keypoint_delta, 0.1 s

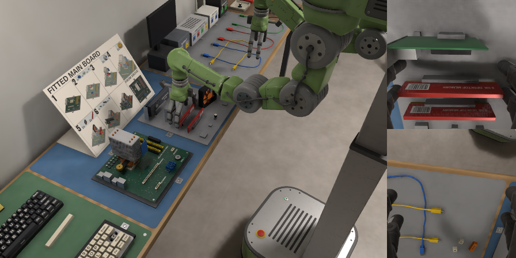R 264 771 1323, 0 100 0, -32 0 -95, 126, tips 18 -74 147, 18 74 147, -18 74 147, -18 -74 147. L -60 902 1039, 1 100 0, 46 -1 89, 110, tips 18 63 147, 18 -62 146, -18 -72 143, -18 72 143. Base. Camera 930, -1 69 72, 100 2 0

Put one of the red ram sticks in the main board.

L500493500502499504497500496t500500500i500500500m500526505r500475505
